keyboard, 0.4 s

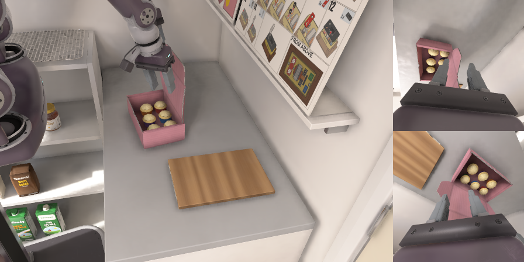R -78 471 785, 20 97 15, -89 12 44, 47. L -121 470 1030, 27 96 -7, 86 -21 47, 45. Base. Camera 683, 2 63 78, 100 -4 0

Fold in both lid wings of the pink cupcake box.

R> d40 r2 s16 i1 q14 l4 L> d9 s2 i1 e4
